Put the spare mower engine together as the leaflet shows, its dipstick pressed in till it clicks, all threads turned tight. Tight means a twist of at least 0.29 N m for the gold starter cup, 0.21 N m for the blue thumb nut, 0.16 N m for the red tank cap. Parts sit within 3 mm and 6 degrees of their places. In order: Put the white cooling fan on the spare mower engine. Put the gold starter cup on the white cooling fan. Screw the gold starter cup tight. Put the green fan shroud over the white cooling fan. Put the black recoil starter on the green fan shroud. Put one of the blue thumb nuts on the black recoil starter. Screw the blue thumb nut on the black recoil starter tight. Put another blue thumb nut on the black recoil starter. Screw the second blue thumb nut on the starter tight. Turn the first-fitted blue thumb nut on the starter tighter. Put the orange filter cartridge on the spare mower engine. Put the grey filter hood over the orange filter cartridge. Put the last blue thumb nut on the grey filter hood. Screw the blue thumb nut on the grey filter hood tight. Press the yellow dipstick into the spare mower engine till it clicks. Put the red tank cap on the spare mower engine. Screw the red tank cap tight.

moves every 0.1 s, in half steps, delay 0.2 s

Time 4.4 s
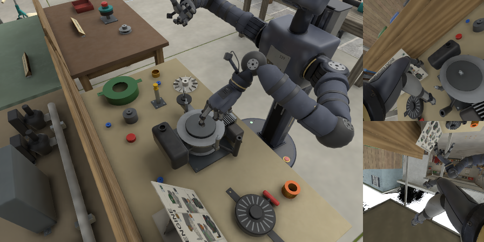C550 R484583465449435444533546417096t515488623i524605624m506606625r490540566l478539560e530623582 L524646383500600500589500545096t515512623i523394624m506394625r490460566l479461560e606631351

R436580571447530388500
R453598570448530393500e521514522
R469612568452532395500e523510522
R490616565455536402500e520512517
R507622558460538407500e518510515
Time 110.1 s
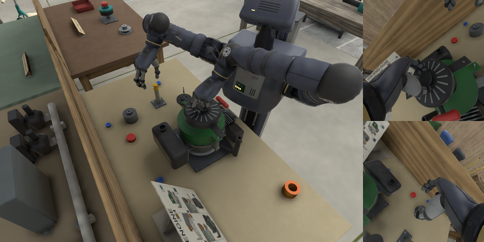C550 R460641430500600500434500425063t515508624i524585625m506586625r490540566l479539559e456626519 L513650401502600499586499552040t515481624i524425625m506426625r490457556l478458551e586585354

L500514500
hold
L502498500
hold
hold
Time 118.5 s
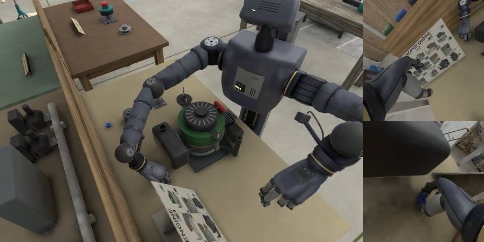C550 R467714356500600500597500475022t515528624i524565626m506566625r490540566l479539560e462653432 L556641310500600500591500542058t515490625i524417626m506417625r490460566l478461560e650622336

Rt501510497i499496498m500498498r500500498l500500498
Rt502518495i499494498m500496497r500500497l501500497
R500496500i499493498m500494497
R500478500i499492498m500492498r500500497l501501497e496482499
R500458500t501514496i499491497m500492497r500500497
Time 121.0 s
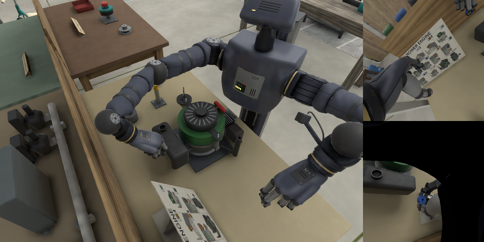C550 R468662359500600499600500507019t515529624i524563625m506564625r490543556l478542551e468628425 L556641310500600500591500542058t515490625i524417626m506417625r490460566l478461560e650622336

R532482582502478498500
R536492591502478500500
R540500595500478500500e457504582
R543502588500478498500e468500572
R549502575502478498500e480502551
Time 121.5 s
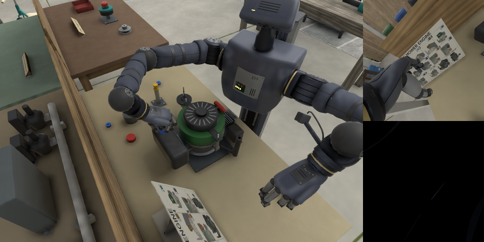C550 R476655380499600499596501528019t515529624i524563625m506564625r490543556l478542551e457624442 L556641310500600500591500542058t515490625i524417626m506417625r490460566l478461560e650622336

R559502552502478498500e490504525
R567502527502478498500
R577500502500478498500
R586500483500478498500e522490449
R590500468502478498500e533488432
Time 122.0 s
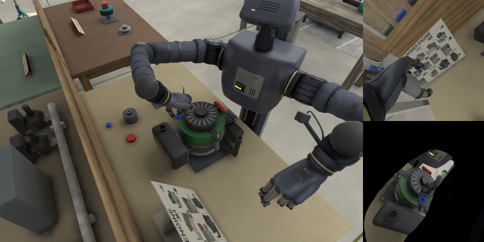C550 R491656395499600500588501548019t515529624i524563625m506564625r490543556l478542551e452624453 L556641310500600500591500542058t515490625i524417626m506417625r490460566l478461560e650622336

R592500458500478500500e543490422
R594500454500478500500e551492417
R592502456500480498500e555494422
R577510463498484498500e548500437
R555518474498486500500e537504455
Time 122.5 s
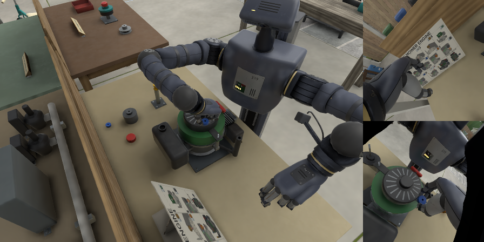C550 R517656385499600500575500566019t515529624i524563625m506564625r490543556l478542551e462622434 L556641310500600500591500542058t515490625i524417626m506417625r490460566l478461560e650622336

R528516488
R507512497
hold
R498502502
hold
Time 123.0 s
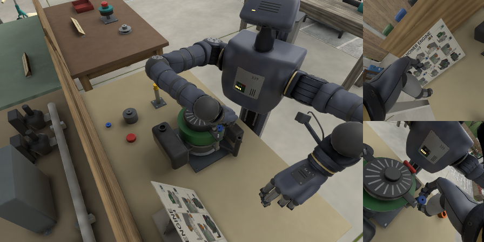C550 R527659380500600500570500572019t515529624i524563625m506564625r490543556l478542551e471622424 L556641310500600500591500542058t515490625i524417626m506417625r490460566l478461560e650622336

hold
R500508500
R500516502
R500520502
R500522500
R500522500
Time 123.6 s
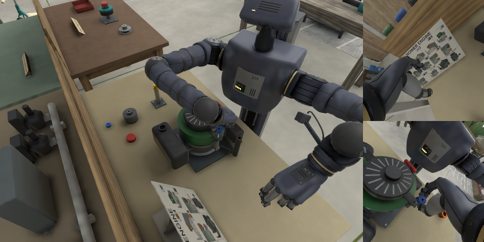C550 R527661380500600500570500572019t515529624i524563625m506564625r490543556l478542551e470624424 L556641310500600500591500542058t515490625i524417626m506417625r490460566l478461560e650622336

R500520500
R500520500
R500518500
R500516500
R500512500
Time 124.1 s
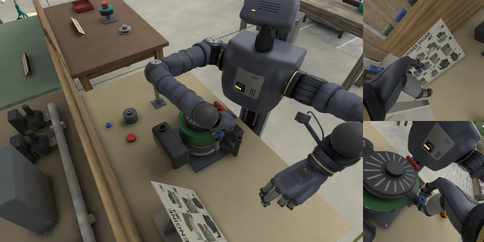C550 R527667380500600500570500572019t515529624i524563625m506564625r490543556l478542551e469627424 L556641310500600500591500542058t515490625i524417626m506417625r490460566l478461560e650622336

R500506502
hold
hold
R500504500502508500500t502516495i499493498m499494498e497492506
R500502500502518500500
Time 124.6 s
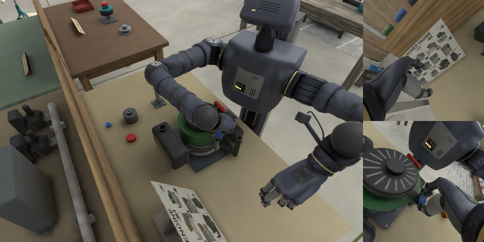C550 R527669380500600499570500572019t515529624i524562625m506564624r490543556l478542551e469629424 L556641310500600500591500542058t515490625i524417626m506417625r490460566l478461560e650622336

R500502502500528500500
R500504502500538500500
R500504502500564500500
R500504502500590500500e453488570
R500502502498600500500e455472580
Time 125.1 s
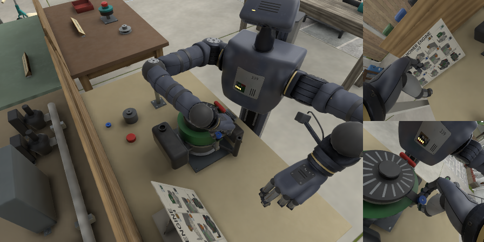C550 R527669380500600500583500556019t515530624i524562625m506565625r490543556l478542551e466628428 L556641310500600500591500542058t515490625i524417626m506417625r490460566l478461560e650622336

R500504500498602500500
R500504500500602498500e478448577
R500502500500600498500
R500502500498590500500
R500502500498580500500e526408539
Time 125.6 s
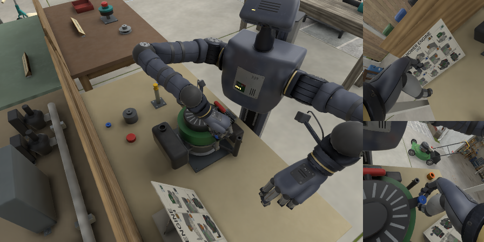C550 R527670381499600500595501469019t514530624i524563625m506565625r490543556l478542551e456619448 L556641310500600500591500542058t515490625i524417626m506417625r490460566l478461560e650622336

R500502500500574498500t504515496m500493498
R500504500500568498500e569388515
R500504500500564500500
R500504500500564502500e572424495
R500504500502570502500e536474479
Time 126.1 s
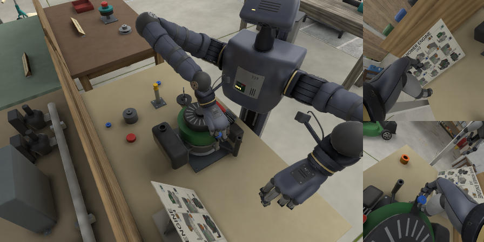C550 R528670380501600500548500412019t515530624i524563625m506565625r490543556l478542551e465593457 L556641310500600500591500542058t515490625i524417626m506417625r490460566l478461560e650622336

R500504500500576500500e518498462
R500504500500584500500
R500504500500594500500
R500504498502600502500e594464442
R500504498502602502500
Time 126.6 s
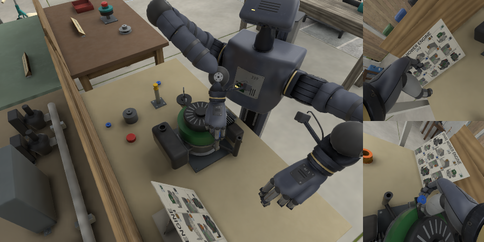C550 R528670380501600500480500402019t516530624i524563625m506565625r490543556l478542551e478583451 L555641310500600500591500542058t515490625i524417626m506417625r490460566l478461560e650622336

R500504498500602500500
R498504498500602500500e542526428
R498504500502602500500e497566415
R498504500502602498500e475590413
R500502500502600498500e470600422
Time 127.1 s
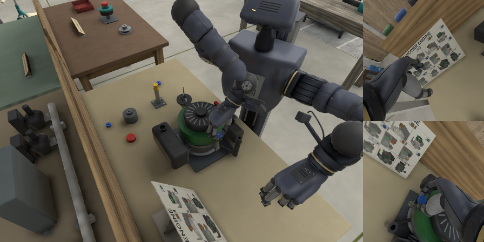C550 R528670380500600499408500460019t516530624i524562625m506564625r490543556l478542551e499579435 L556641310500600500591500542058t515490625i524417626m506417625r490460566l478461560e650622336

R500502500502594500500e481586440
R500502502504586501500e528510478
R500502502502570500500e578440508
R500500502500554500500t501511497i499495499m500496499e584432517
R500500502500532498500t500503500i500499500m500499500e551464510
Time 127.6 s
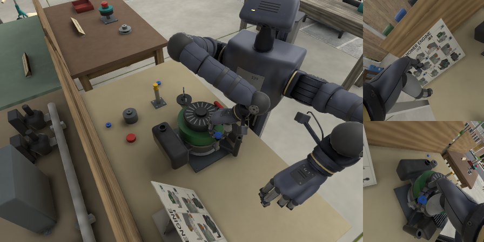C550 R527670380500600500412500547019t516529624i524562625m506564625r490543556l478542551e497596419 L556641310500600500591500542058t515490625i524417626m506417625r490460566l478461560e650622336

Rt500499500i500501500m500501500
Rt500498500i500502500m500502500
R500502500500500500500t500497500i500504500m500504500
R502500500t500496500i500506500m500505500
Rt500496500i500506500r500499502l500499501
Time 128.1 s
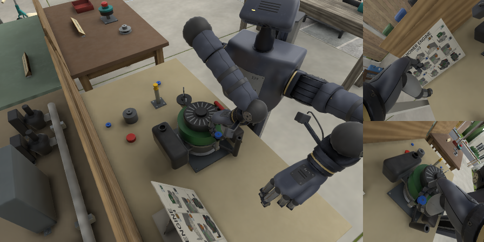C550 R527670380500600500427500569022t516527624i525564625m506566625r490543556l478542551e508587422 L556641310500600500591500542058t515490625i524417626m506417625r490460566l478461560e650622336

Ri499504500r500498506l501498505
Rt499499500r500499505l500498504
R500498502500490500500r500497505l501498504e492504501
R500496502500474500500r500498504l501498503e474512500
R500498502500448500500l501499503e448528496
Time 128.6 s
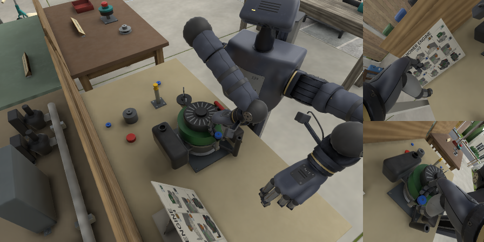C550 R527670380500600500427500569033t516523624i524571626m506570625r490541560l478540555e508587421 L556641310500600500591500542058t515490625i524417626m506417625r490460566l478461560e650622336

R500500502500418500500e422550494
R500498502500402500500r500501501e417556501
R500498500498400500500r500501501l500501501
R500498500498400500500r500501501e453492539
R500498502500400500500l500501501
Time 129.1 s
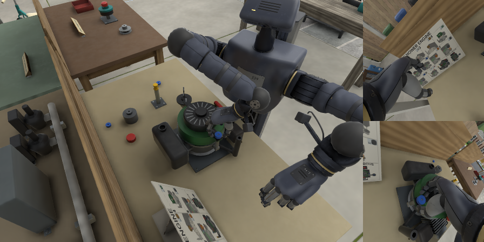C550 R527669380500600501401500516033t515523624i524571626m506570625r490539565l479538558e492597421 L556641310500600500591500542058t515490625i524417626m506417625r490460566l478461560e650622336

R500498502500398500500r500500501
R498498500500398500500e421532554
R498498500500400500500
R500500502500400500500
R500500502500400500500e426552573
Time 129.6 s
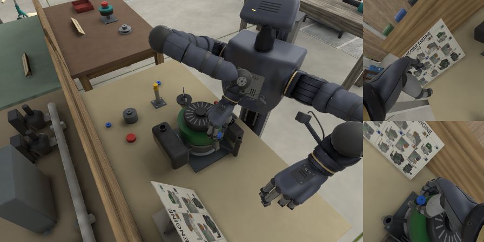C550 R527669380500600500432500427033t515523624i524571626m506570625r490540566l479539559e475599434 L556641310500600500591500542058t515490625i524417626m506417625r490460566l478461560e650622336

R498498500500400500500
R498498500500406498500
R498500500500414498500
R498500498500418498500e477546521
R498500498500418498500
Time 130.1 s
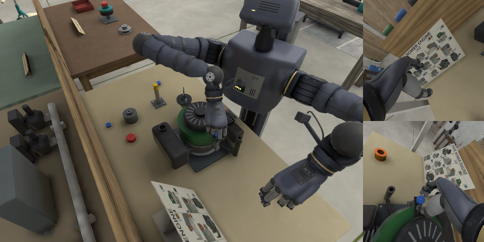C550 R527668381499600500519500402033t515523624i524571626m506570625r490540566l479539559e456614451 L556641310500600500591500542058t515490625i524417626m506417625r490460566l478461560e650622336

R500500498500418500500e487588478
R500502500500414500500e499604455
R498502500500406500500
R498502498500398500500
R502502498500396500500
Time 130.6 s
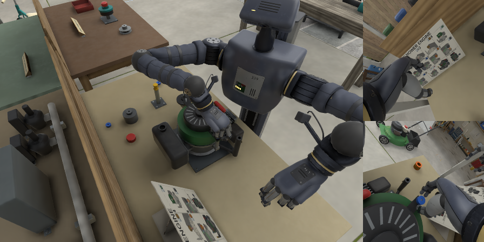C550 R527668380500600501584500445033t515523624i524571626m506570625r490540566l479539559e452634448 L556641310500600500591500542058t515490625i524417626m506417625r490460566l478461560e650622336

R502502500500398500500e544510426 Le500500500
R500502500498398500500e550490429
R500500498498398502500e556478430
R502500498500398502500e559452436
R502502500500412502500t500505500i500494500m500495500e552438451
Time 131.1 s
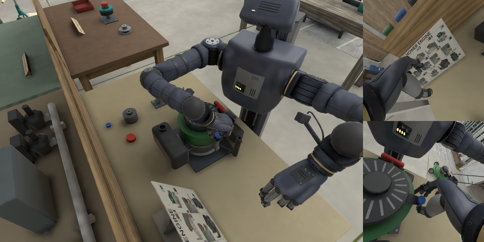C550 R527669380501600500592499539033t515523624i524571626m506570625r490540566l479539559e463640430 L556641310500600500591500542058t515490625i524417626m506417625r490460566l478461560e650622336

R500504500500438502500e537454471
R498504500500466500500t500505500i500494500
R498502500500488500500t500505500i500496500m500495500
Rt500502499i500498499m500499499
Rt501508497i499495498m500497498r500500498l500500499
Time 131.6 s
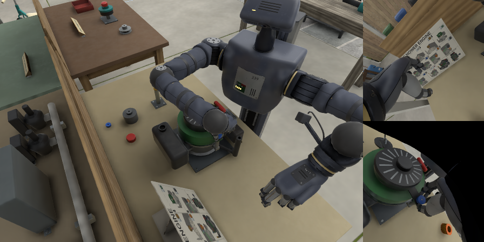C550 R527669380500600500546499589024t515527624i524566626m506566625r490540566l479539559e475630419 L556641310500600500591500542058t515490625i524417626m506417625r490460566l478461560e650622336

R500500500500514500500t502514495i499492497m500494497r500500497l501500497e493494507
R500500500500534500500t502511497i499494498m500496498
R498498502498558500500m500496499r500500497
R498498502498582500500t502509498r500500497l501500498
R500500502500596500500t502510498i499493499l500500498
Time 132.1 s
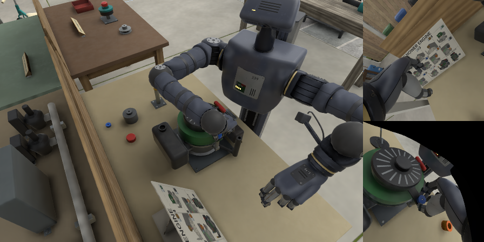C550 R527670380500600501556500583020t514529623i524564625m506564624r490540564l479539557e473629420 L556641310500600500591500542058t515490625i524417626m506417625r490460566l478461560e650622336

R500500502500600500500t502512497i499492498m500495498r500500497l500500498e446494573
R498498502500600500500t503514496i499492498m500495498l500500498
R498500502500600500500t503515496i499491497m500494498r500501497l500501498e459466583
R500500502498600500500l500501498
R500498502498598500500r500501498l500501498
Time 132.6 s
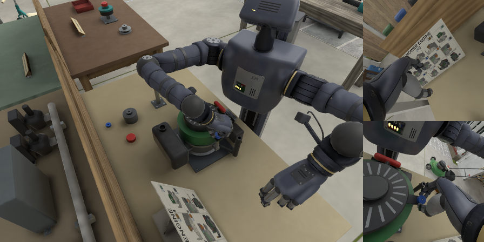C550 R527669380499600500600501510020t514530624i524564625m506564624r490540560l479539554e459629438 L556641310500600500591500542058t515490625i524417626m506417625r490460566l478461560e650622336

R500500502498590498500e497432558
R500500502498582500500
R500498502500576500500r500501499l500501499
R500498500500574500500
R502500500500572500500
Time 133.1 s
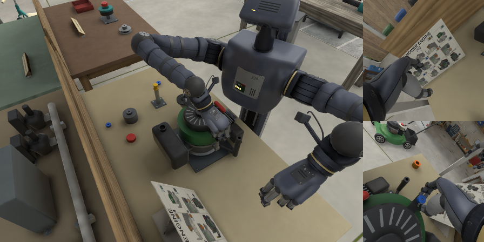C550 R527670380500600500571500429019t514530624i525564625m506564624r490541557l478541552e456612454 L556641310500600500591500542058t515490625i524417626m506417625r490460566l478461560e650622336

R502500502500572500500t503509498i498494498m500497499r499501499e540444488
R502500502500580500500t503510497i498493498e531472468
R502500500500590500500t504512497i498492498m500495498r499502499
R500500500500596500500t504514496i498490498m500493498
R502500500500600502500m500494498r500501500
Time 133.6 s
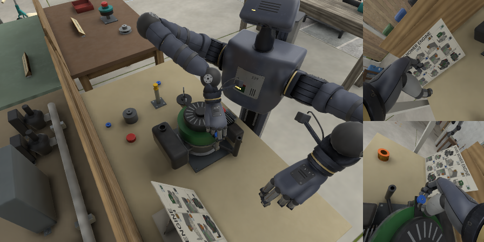C550 R527670381500600500507500400020t515530624i524565625m506565625r490542556l478542551e465596453 L556641310500600500591500542058t515490625i524417626m506417625r490460566l478461560e650622336

R502500498502602502500t502510497i499492498m500497499e589460433
R502500498502600500500t501511497
R500500498500600500500t502513496i499492497m500496498e584480442
R500500498500600500500t503515496i498492497m500495498e568498444
R500500498500600500500e527544433
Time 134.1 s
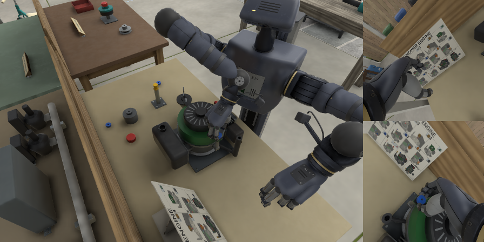C550 R527670380500600500424500435020t515529624i524564626m506564625r490543556l478542551e486586437 L556641310500600500591500542058t515490625i524417626m506417625r490460566l478461560e650622336

R500500498500600498500e489584427
R500500498502594498500e485582439
R500500500502588498500e510538465
R500500500502578500500e557462499
R500500500502566500500e589424516
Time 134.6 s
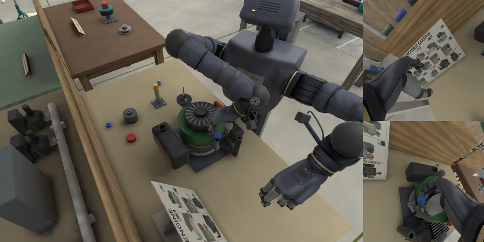C550 R528670380500600500403500523020t515529624i523564625m506563624r490543556l478542551e493598420 L556641310500600500591500542058t515490625i524417626m506417625r490460566l478461560e650622336

R500500500500548498500t502509498i499495499m500498499e576440516
R498500500498524498500t500501500i500499500m500499500
Rt499498500i500501500m500501500
Rt500497500i500502500m500503500
Rt500497500i500504500m500504500
